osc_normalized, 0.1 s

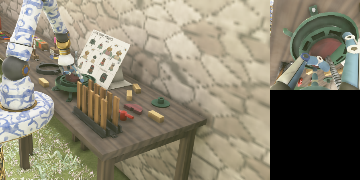R 413 222 94, 14 0 -99, 99 1 14, 120, tips 0 27 99, 77 44 144, -77 44 144. Base. Camera -350 -1331 764, 58 72 -39, 80 -60 8

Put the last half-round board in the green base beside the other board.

[-0.005, -0.003, 0.017, 0.000, 0.000, 0.000, -0.68, 0.000, 0.000, 0.000, 0.000, 0.000, 0.000, 0.000, 0.000, 0.000, 0.000, 0.000, 0.000]
